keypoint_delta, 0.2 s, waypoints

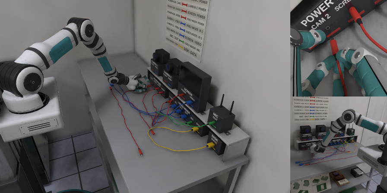R -1 718 1268, 79 48 37, -45 88 -18, 30, tips 0 -44 147, 6 -1 145, 7 11 149, -7 10 148, -12 -1 148. Base. Camera 755, 0 53 85, 100 0 0

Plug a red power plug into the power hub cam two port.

R505498501493514499506488504t500501500i485505489m499496498r502498499l512502494 B500499500
